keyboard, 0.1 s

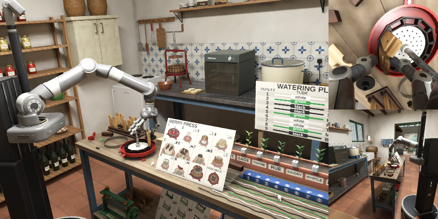R -152 674 1679, -11 99 -3, -94 -12 -33, 22, tips 0 -24 175, 30 122 159, 0 22 178, -30 122 159. Base. Camera 799, -2 30 95, 100 8 0

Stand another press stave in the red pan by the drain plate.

> r7 ring 0 1 -1
